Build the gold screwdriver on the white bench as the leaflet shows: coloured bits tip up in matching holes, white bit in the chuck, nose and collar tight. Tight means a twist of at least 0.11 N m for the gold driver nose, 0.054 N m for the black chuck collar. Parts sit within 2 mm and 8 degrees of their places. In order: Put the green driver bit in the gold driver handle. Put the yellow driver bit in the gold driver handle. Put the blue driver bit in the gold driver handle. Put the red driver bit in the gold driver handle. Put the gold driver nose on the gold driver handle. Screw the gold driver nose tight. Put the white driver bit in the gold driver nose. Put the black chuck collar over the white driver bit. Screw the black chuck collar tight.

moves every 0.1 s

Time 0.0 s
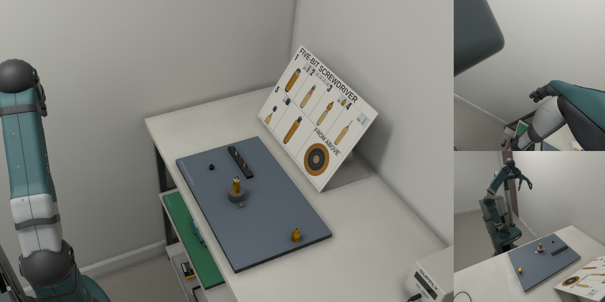C541 R390676468500600500477500597096t515488623i521606624m504606625e414692386

hold
Rm500498500
Ri498500500m500481499
Ri496500500m500456485
Ri495500500m501445462
Rm502460457
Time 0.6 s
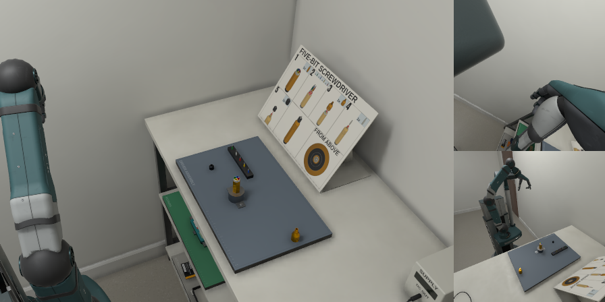C541 R390676468500600500477500597076t515488623i517605624m505552599e414692386

Ri498500500m502483470
hold
Rm500499493
Rt500501500i500499500m500500495
R501500500t500512501i500489501
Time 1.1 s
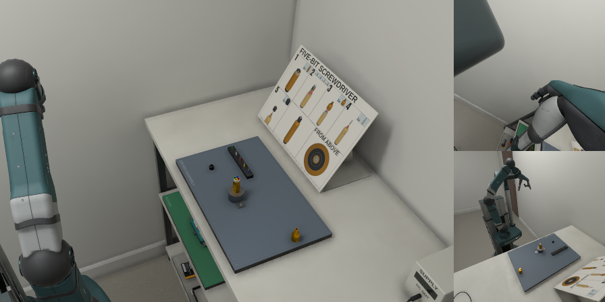C541 R390676468500600500477500597069t515489623i516604624m506544575e414692386

R502500501500499499500t500513501i500487501
R507502505501500498500t500514501i500485501
R513504510501503498500t500513500i500486500
R524507517501507498500t500513500i500487500
R534510525501511497500t500513500i500488500
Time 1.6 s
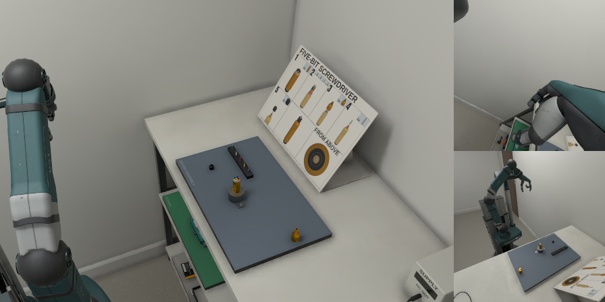C541 R395677472503600501481499598038t515509624i516582625m506544575e412692386

R541513529500513497500t500511500i500488500
R545513530500513497500t500510500i500488500
R547513530501512497500t500509500i500488500
R548513529501511497500t500509500i500493500
R548513529500510497500t500510500i500495500
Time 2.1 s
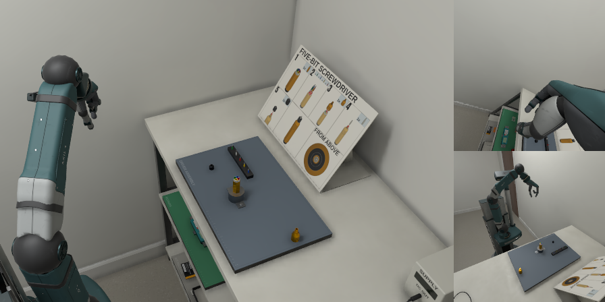C541 R416684488507600500502500600014t515525625i516564626m506544574e409691393

R548514529500509497500t500503499i500495499
R548515529500508497500t501512496i502484495m500500497
R548515527501508497500t500504499i500496499m500500499
R548515527500507497500t501513496i502490496m500500498
R548515527500506497500t499497502i498508503m500500502
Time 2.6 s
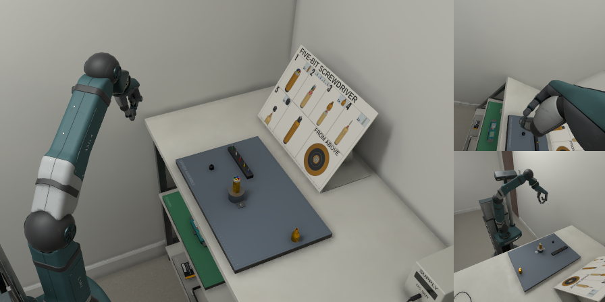C541 R442692504511599498518500598000t516539622i517552622m506544573e411690405

R548516527500505497500t500502500i500498500m500500501
R547517526500505497500t501511496i502489495m500500497
R547517526500504497500t500496501i499505501m500500501
R546518526500503497500
R546520526500503497500m500500502
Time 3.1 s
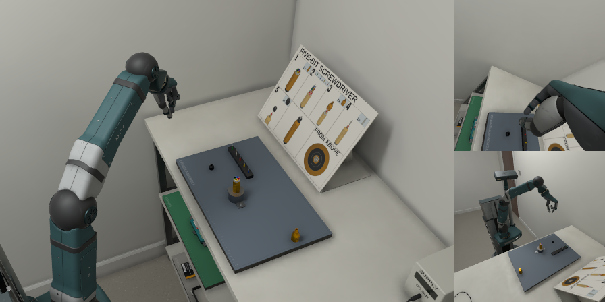C541 R465701518515599496525500597002t515534624i516559625m506544574e418693420

R545521525500503497500
R544523525500502497500t500499501
R543524524500502497500
R542527523499501497500
R540529522499501497500
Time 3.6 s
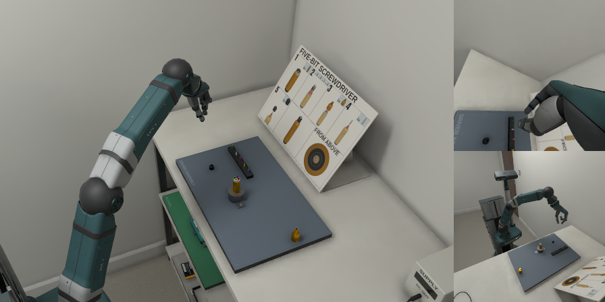C541 R487714530519598494528500596005t515532625i515561625m506544574e429700435

R538532521
R536535520500502499500
R531539517500503500500
R525541514
R517538510501501499500
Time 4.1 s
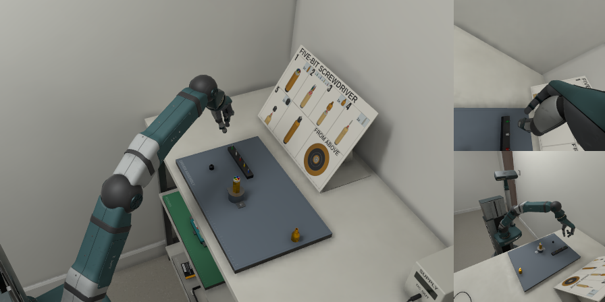C541 R503733540520598492532501595005t515532625i515561625m506544574e439708445

R510532506501501499500
R505523502
R502515500
R501508500
R500504500
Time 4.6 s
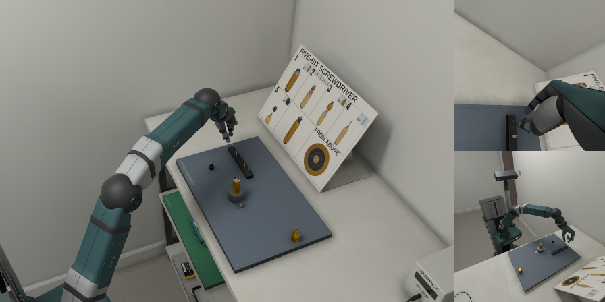C541 R505743541520598493533500595005t515532625i515561625m506544574e439707444

R500502500
hold
hold
R501500500
R503501500
R505506500500501500500
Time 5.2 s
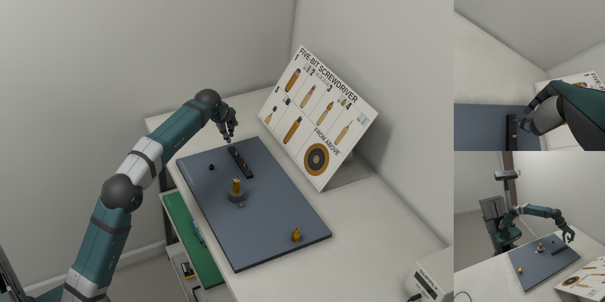C541 R506743541520598493533500595005t515532625i515561625m506544574e439707444

R507510499
R505510499
R503508500
R501505500
hold
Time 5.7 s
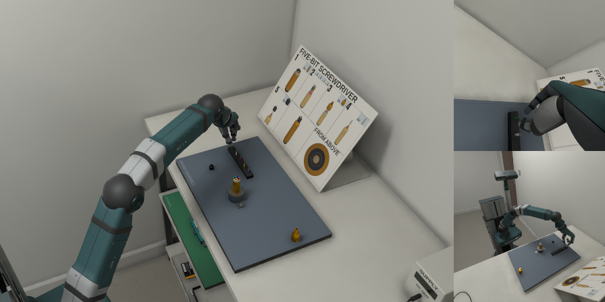C541 R507748541520598493533500594005t515532625i515561625m506544574e439708444

hold
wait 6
R500503500
R500506500
R500509500
R500510500
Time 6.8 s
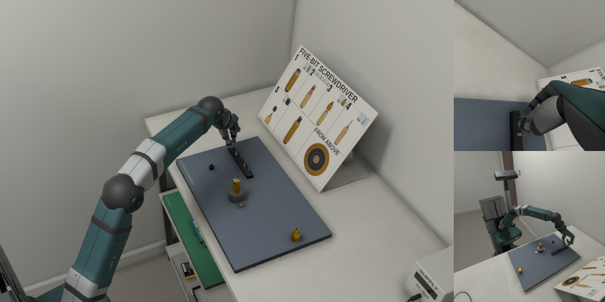C541 R507750541520598493533500594005t515532625i515561625m506544574e439707444

R500509500
R500507500
R500504500
R500502500
hold
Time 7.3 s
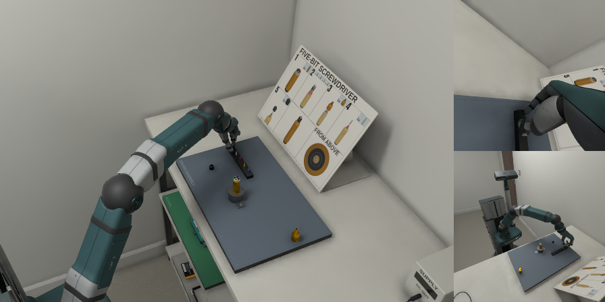C541 R507753541520598493533500594005t515532625i515561625m506544574e439707444

hold
Rt500506500i501496501
hold
Rt500506500i501494500
Rt500506500i501492499
Rt500506499
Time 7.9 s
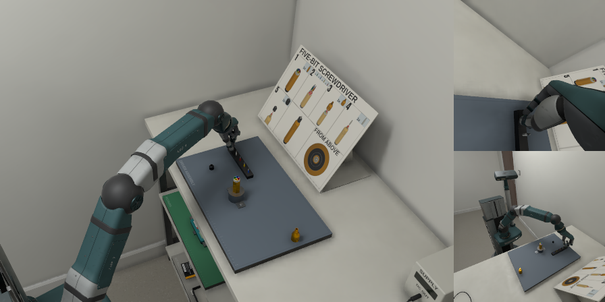C541 R507753541520598493533500594000t515539625i516555626m506544574e439707444

Rt500503498i500496498m500500499
Rt500503498m500500498
Rm500500497
hold
hold
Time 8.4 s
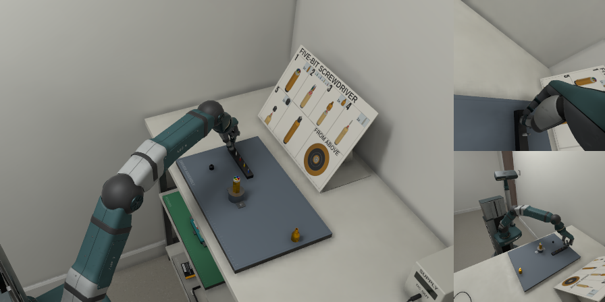C541 R507753541520598493533500594000t515539624i516555625m506544571e439707444

hold
R500497500
R500491500
R500484498
R500475491500501500500
R501467482500502500500
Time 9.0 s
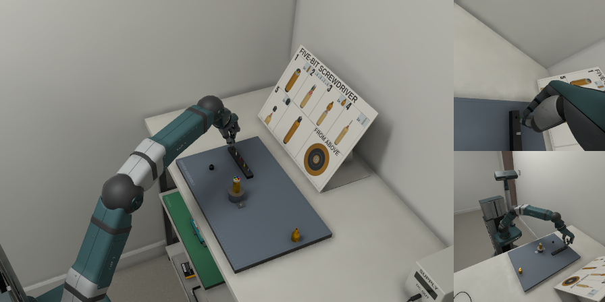C541 R507747539520598493534500594000t515539624i516555625m506544571e439707443

R501466470500504500500
R501470461500505500500
R501475454500505500500
R501480452499505500500
R502485450499506501500
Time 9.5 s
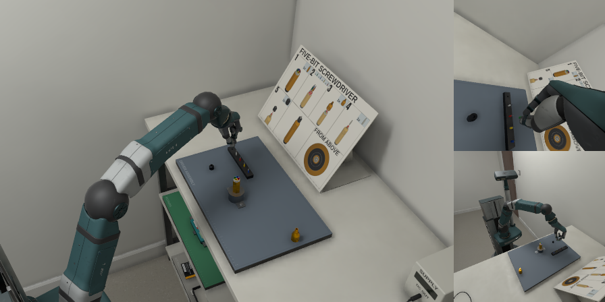C541 R508732520520598492541499591000t515539624i516555625m506544571e432698430

R502487449499507501500
R502490451500507500500
R502493454500506500500
R502496462499505500500
R502499472499504501500
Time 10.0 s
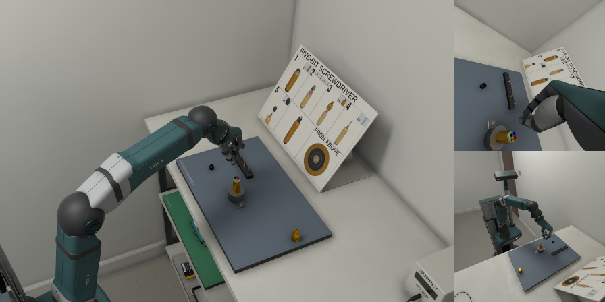C541 R508728496519598490551499586000t515539624i516555625m506544571e423692415

R502502481499503501500
R502502488500502500500
R501502493
R501501497
hold
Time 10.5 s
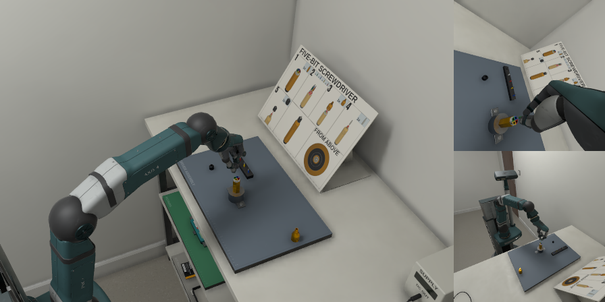C541 R508729490518598489554500584000t515539624i516555625m506544571e420692412

hold
hold
R500500500
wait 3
R500502500
R500504500
R500507500
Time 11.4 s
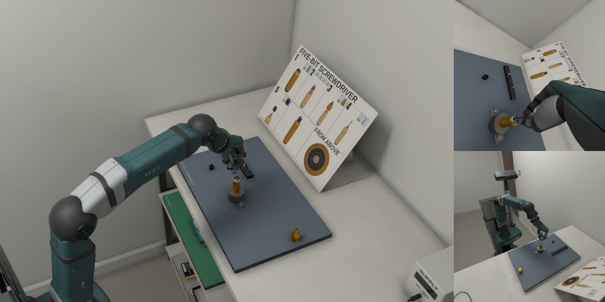C541 R508730490518598489554500584000t515539624i516555625m506544571e420692412

R500508500
R500508500
R500506500
R500504500
R500503500
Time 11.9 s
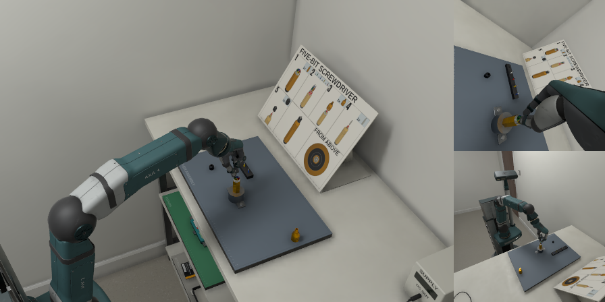C541 R508733490518598489554500584000t515539624i516555625m506544571e420692412

R500503500
hold
R500502500
R500503500
R500504500
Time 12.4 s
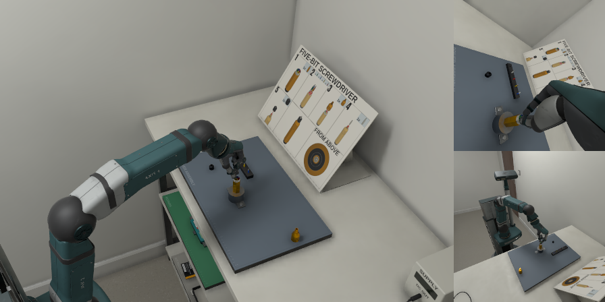C541 R508735490518598489554500584000t515539624i516555625m506544571e420692412

R500504499
hold
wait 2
Rt500502500i500499500
Rt500499500i500499500
Rt500498500i500502500
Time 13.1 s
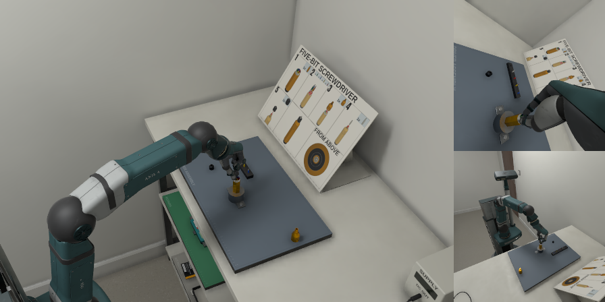C541 R508735490518598489554500584000t515538625i516555626m506544571e420692411

Rt500496500i500504500
Rt500496500i499505500
Rm500500501
Rt500498500m500500502
hold
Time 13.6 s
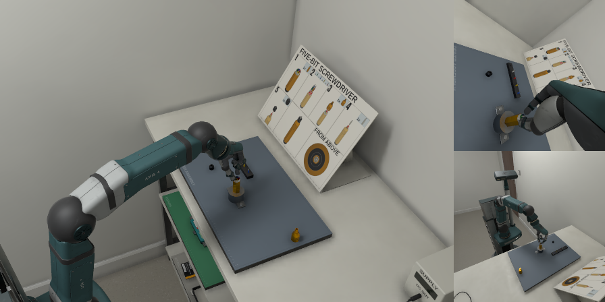C541 R508735490518598489554500584003t515534624i516560626m506544572e420692411

Rt500499500i500501500m500500502
hold
R500499500
R500498500
R500494501
R501487503
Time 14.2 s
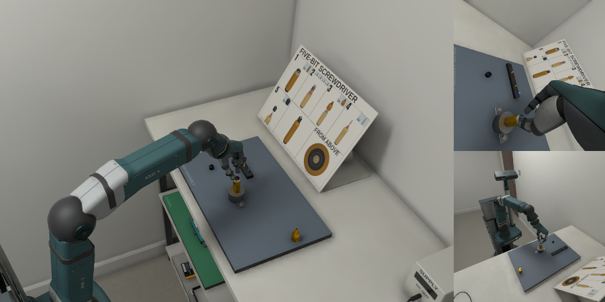C541 R508734490518598489554500584004t515533624i516561626m506544574e420692412

R504485514500498500500
R509492530500496500500
R512504543500495500500
R513514547500495500500
R512520544500496500500
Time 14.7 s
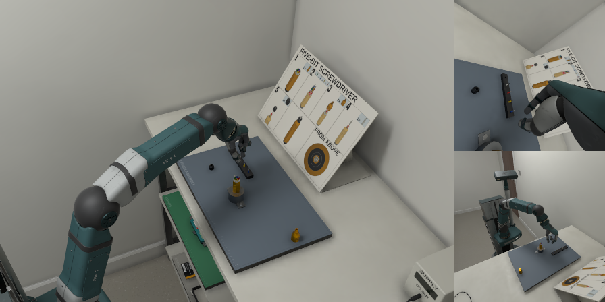C541 R513734508519598489548501588004t515533624i516561626m506544574e430695423

R510526539501497500500
R507527530501497500500
R504524520
R502519511
R501514505
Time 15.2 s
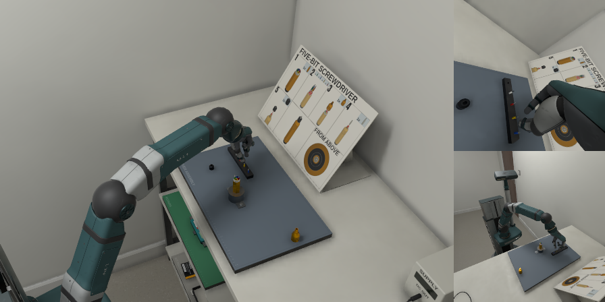C541 R516746520519598490545501589004t515533624i516561626m506544574e437701432

R500508502
R500504501
hold
hold
R500500499
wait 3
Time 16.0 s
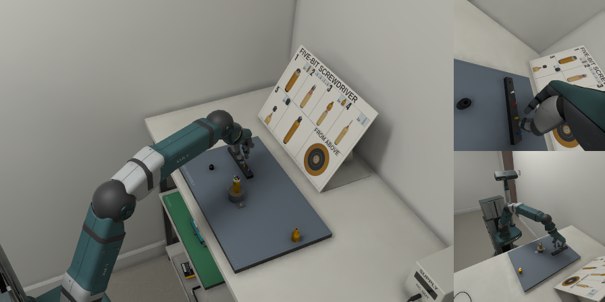C541 R516748520519598490545500589004t515533624i516561626m506544574e437701432

R500502500
R500506500
R500509500
R500510500
R500509500
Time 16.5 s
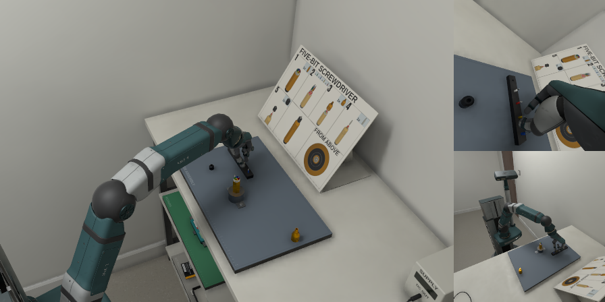C541 R516751520519598490545500589004t515533624i516561626m506544574e437701432

R500507500
R500504500
R500503500
hold
hold
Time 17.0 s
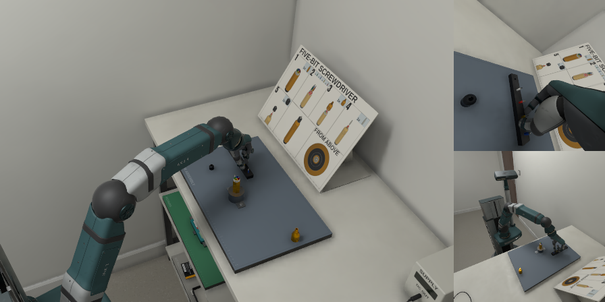C541 R516753520519598490545500589004t515533624i516561626m506544574e437701432

hold
Rt500505500i500494500
hold
Rt500505500i500497500
Rt500505500i500500499
Rt500505500
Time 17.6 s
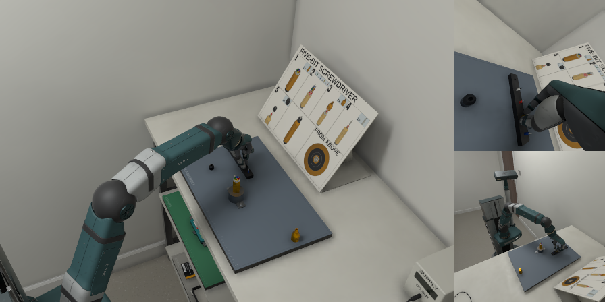C541 R517753520519598490545500589000t515539625i516559626m506544574e437701432

Rt501503500i501496499
Rt501502499i501493499m500500499
Rm500500498
Rt500503499i501492499m500500497
Ri501495499
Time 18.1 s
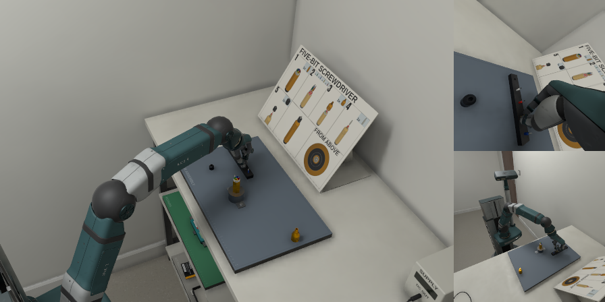C541 R516753520519598490545500589000t515539625i516555626m506544571e437701432

Ri501496499m500500498
hold
hold
R500499500
R500497500
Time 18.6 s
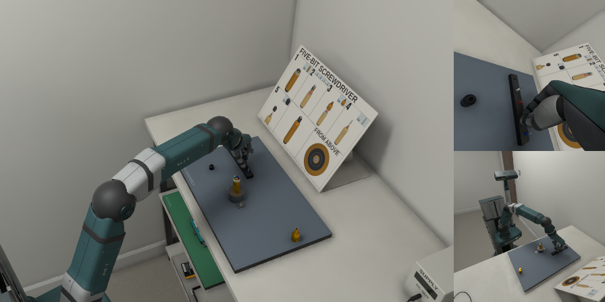C541 R516753520519598490545500589000t515539625i516555626m507544570e437701432

R500489499
R499481498
R498469491
R496461482500501500500
R493460469500503500500
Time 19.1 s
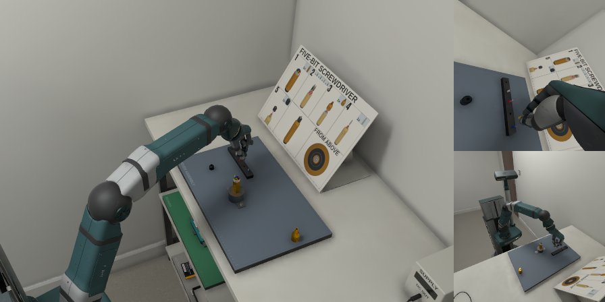C541 R516741516519598490546500589000t515539625i517555626m507544570e435699430

R491466461500504500500
R490473455500505500500
R490480454500505500500
R491488460500505500500t501504499i500497499
R493494468499504501500
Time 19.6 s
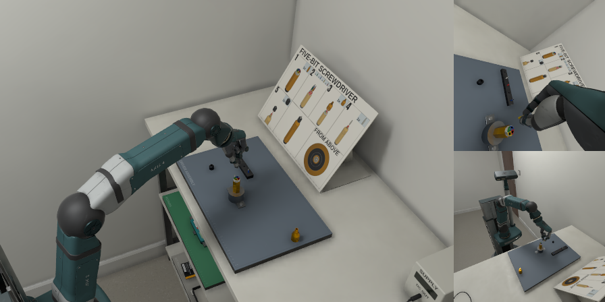C541 R510728494518598489554499584000t515539625i516555626m507544570e424693415

R497499478499503501500
R499501486
R499502493
R500502497
hold
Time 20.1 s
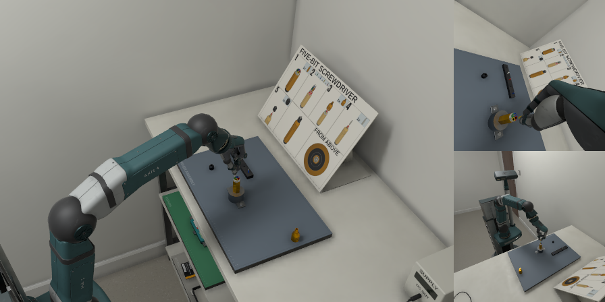C541 R509729489518598488555500583000t515540625i516555626m507544570e420692412

hold
R500500500500500500500
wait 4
R501501500
R501504500
R501507500
R500508500
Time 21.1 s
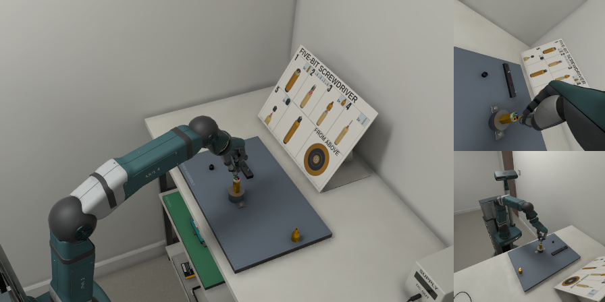C541 R509730489518598488555500583000t515540625i516555626m507544570e420692412

R500507499
R500506500
R500504500
R500503500
R500502500
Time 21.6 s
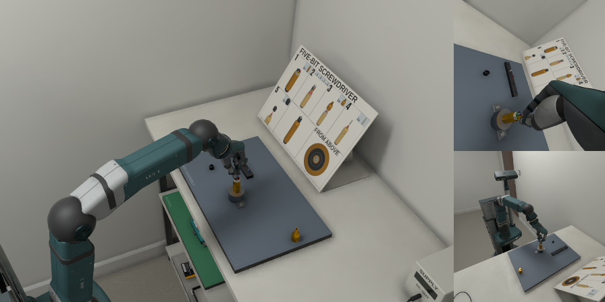C541 R509733489518598488555500583000t515540625i516555626m507544570e420692411

R500502500
R500503500
hold
R500502499
R500502500
